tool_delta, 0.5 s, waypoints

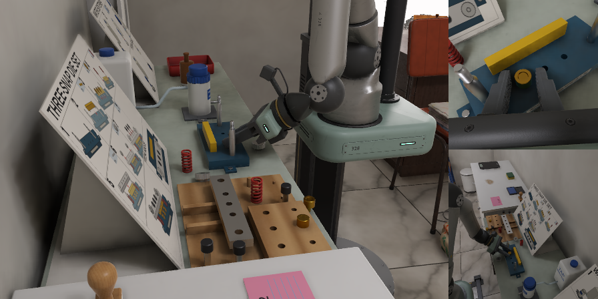R 11 412 909, -79 54 28, 34 0 94, 28. Camera 421, -1 43 90, 100 1 0

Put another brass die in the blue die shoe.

R531500480
